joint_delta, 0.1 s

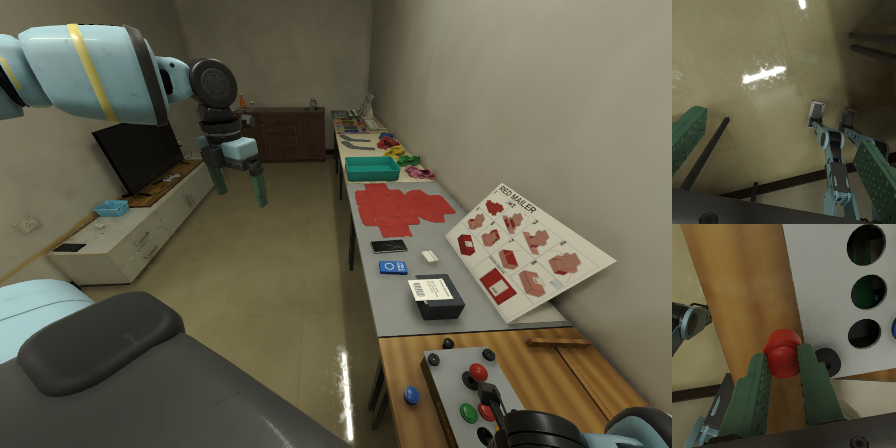R joints 94 38 -111 136 -116 77 70, 261 -139 108, 0 0 -100, 54 -84 0, 22. L joints -7 125 25 100 122 -84 22, 420 425 411, 0 0 -100, 0 -100 0, 110. Torso joints 492. Base. Camera 125 40 651, 72 37 -59, 45 -89 0

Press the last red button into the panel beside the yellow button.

R535538517436561478393491 B500500500
